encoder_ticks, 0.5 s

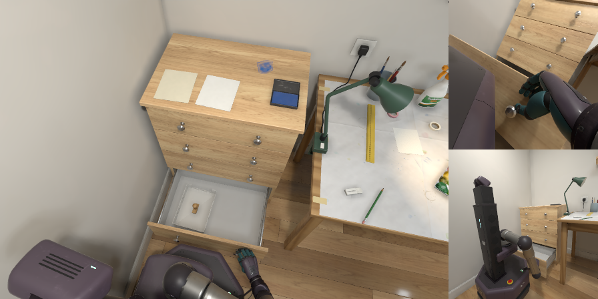R joints 104 86 19 97 38 67 -156, 258 -200 131, 50 50 -71, 67 29 68, 24, tips 15 27 124, 20 66 125, 4 66 125, -12 66 122, -27 69 110. Torso joints 190. Camera -17 -181 1608, 51 11 -86, 21 -98 0
3234,3022,2260,3153,2486,2812,272,24,15,27,124,20,66,125,4,66,125,-12,66,122,-27,69,110,190

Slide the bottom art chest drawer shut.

3210,3068,2354,3183,2616,2670,243,24,15,27,124,20,66,125,5,67,125,-12,69,122,-29,71,109,191
